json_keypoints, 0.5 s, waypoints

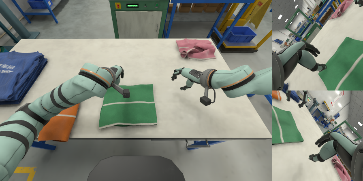R 467 -182 919, 21 16 -97, 79 55 26, 40, tips 13 13 105, 18 65 106, 3 66 105. L 466 68 931, 17 -3 -99, -97 17 -17, 41, tips 13 -12 105, 18 -66 105, 3 -65 105. Base. Head 0 46. Camera 174 -3 1306, 55 0 -83, 0 -100 0
{"right": {"points": [442.2, -201.0, 1035.3, 443.1, -198.8, 911.6, 490.8, -165.7, 927.2], "thumb": [12.6, 12.7, 104.6], "index": [17.6, 65.4, 105.7], "middle": [3.3, 65.5, 105.4]}, "left": {"points": [446.3, 70.7, 1048.9, 437.0, 72.6, 925.5, 495.9, 62.5, 935.8], "thumb": [12.8, -12.5, 104.7], "index": [17.9, -66.0, 105.3], "middle": [3.1, -65.4, 105.5]}, "base": [0.0, 0.0, 0.000], "head": [0.000, 0.798]}

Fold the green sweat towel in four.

{"right": {"points": [437.0, -199.7, 1037.9, 438.4, -197.8, 914.1, 486.4, -164.4, 930.0], "middle": [3.4, 66.2, 105.3]}, "left": {"points": [440.6, 72.2, 1051.2, 432.0, 73.9, 927.7, 490.9, 63.8, 938.4], "thumb": [13.0, -11.8, 104.1], "index": [17.9, -66.2, 105.2]}, "base": [2.3, -0.5, 0.000], "head": [0.000, 0.796]}
